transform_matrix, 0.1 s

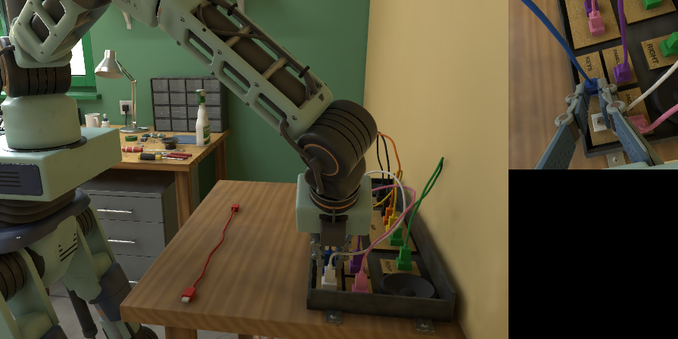R 580 -96 54, 1 58 -81, 100 1 1, 15. Base. Camera 567 -712 384, -17 94 -29, 98 17 -1
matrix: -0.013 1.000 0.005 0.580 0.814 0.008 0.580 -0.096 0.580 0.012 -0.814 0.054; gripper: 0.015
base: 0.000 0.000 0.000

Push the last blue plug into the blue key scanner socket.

matrix: -0.009 1.000 -0.001 0.579 0.826 0.008 0.563 -0.096 0.563 0.004 -0.826 0.048; gripper: 0.000
